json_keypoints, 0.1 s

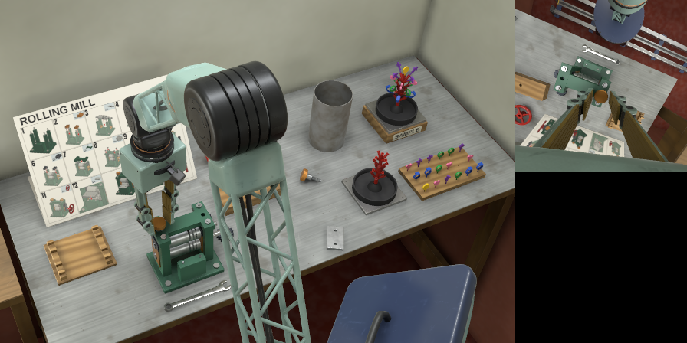R 33 -599 197, 0 0 -100, 98 21 0, 42. Base. Camera 411 469 1611, -34 -58 -74, -88 47 4
{"arm": {"points": [32.7, -599.6, 317.0, 2.5, -606.1, 196.9, 63.4, -592.9, 197.0]}, "base": [0.0, 0.0, 0.000]}

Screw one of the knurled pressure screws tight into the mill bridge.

{"arm": {"points": [32.7, -599.6, 316.0, 3.4, -609.2, 195.9, 62.6, -589.7, 196.0]}, "base": [0.1, -0.1, 0.000]}
